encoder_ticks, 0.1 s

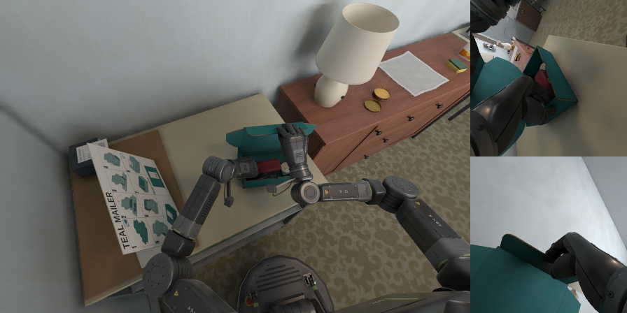R joints 67 16 -81 101 -44 -80 89, 598 18 1045, 95 1 -31, 31 -2 95, 0, tips 15 40 124, 21 53 125, 3 53 125, -13 53 121, -28 54 109. L joints 61 41 -54 91 85 -65 -62, 543 145 868, 35 -2 -94, 4 100 -1, 4, tips 15 -35 124, 23 -54 126, 5 -56 125, -12 -56 122, -27 -51 109. Torso joints 255. Base. Camera 211 286 1629, 48 -14 -87, -23 -97 4
2808,2228,1126,3192,1550,1134,3057,0,15,40,124,21,53,125,3,53,125,-13,53,121,-28,54,109,2739,2519,1435,3089,3020,1308,1345,4,15,-35,124,23,-54,126,5,-56,125,-12,-56,122,-27,-51,109,255,0,0,2048

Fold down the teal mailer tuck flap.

2784,2218,1065,3103,1369,1125,3176,0,16,58,116,20,42,121,4,46,122,-12,49,120,-27,52,109,2738,2519,1434,3088,3019,1308,1346,0,18,-58,115,20,-41,121,5,-50,123,-12,-52,120,-27,-51,109,254,0,0,2048
